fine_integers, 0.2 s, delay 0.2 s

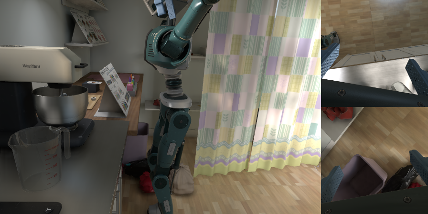R -118 -784 974, -20 -48 -85, -77 62 -17, 110. L 144 607 1385, -29 13 -95, 42 91 0, 110. Base. Camera 258 1333 1321, -14 -94 -30, -99 13 5
-11831,-78378,97387,11084,-24538,5229,11000,14355,60737,138453,-6067,-27594,-969,11000,0,0,0

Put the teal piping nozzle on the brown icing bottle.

-7814,-82787,94687,18204,-18055,6139,11000,14337,60725,138459,-6066,-27595,-977,11000,-1,2,-1
